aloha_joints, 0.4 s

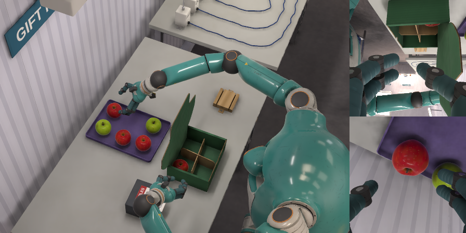R joints 82 53 -82 62 -108 36 102, 731 -292 106, 66 8 -74, -36 90 -23, 76, tips 0 -48 145, 12 46 147, -12 45 147. L joints 66 64 -51 100 -47 70 20, 405 91 226, -28 -77 -57, 94 -34 1, 22, tips 0 20 145, 12 -19 147, -12 -19 147. Torso joints 480. Base. Camera 261 933 1763, 11 -59 -80, -97 -24 4
[1.159, 1.119, -0.892, 1.748, -0.823, 1.225, 0.355, 0.17, 0.000, 0.020, 0.145, 0.012, -0.019, 0.147, -0.012, -0.019, 0.147, 1.425, 0.929, -1.438, 1.090, -1.878, 0.621, 1.788, 0.60, 0.000, -0.048, 0.145, 0.012, 0.046, 0.147, -0.012, 0.045, 0.147, 0.480, 0.000, 0.000, 0.000]

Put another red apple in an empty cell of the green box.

[1.160, 1.119, -0.892, 1.748, -0.823, 1.226, 0.356, 0.18, 0.000, 0.020, 0.145, 0.012, -0.019, 0.147, -0.012, -0.020, 0.147, 1.382, 0.769, -1.427, 0.837, -1.826, 0.566, 1.654, 0.61, 0.000, -0.047, 0.146, 0.012, 0.046, 0.147, -0.012, 0.046, 0.147, 0.480, 0.000, 0.000, 0.000]
